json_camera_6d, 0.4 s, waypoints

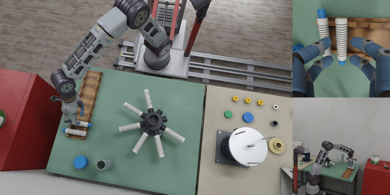R -337 96 988, -6 63 78, 15 -76 63, 31, tips 19 -23 146, 18 24 146, -18 23 146, -18 -24 146. Base. Camera 1804, 0 -30 -95
{"arm": {"position": [-0.337, 0.096, 0.988], "rotation": [-0.986, -0.159, 0.049, 0.154, -0.762, 0.629], "gripper": 0.031, "thumb": [0.019, -0.023, 0.146], "index": [0.018, 0.024, 0.146], "middle": [-0.018, 0.023, 0.146], "ring": [-0.018, -0.024, 0.146]}, "base": [0.000, 0.000, 0.000]}

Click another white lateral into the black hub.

{"arm": {"position": [-0.339, 0.128, 1.026], "rotation": [-0.987, -0.157, 0.045, 0.150, -0.762, 0.629], "gripper": 0.031, "thumb": [0.019, -0.023, 0.146], "index": [0.018, 0.024, 0.146], "middle": [-0.018, 0.023, 0.146], "ring": [-0.018, -0.023, 0.146]}, "base": [0.000, 0.000, 0.000]}
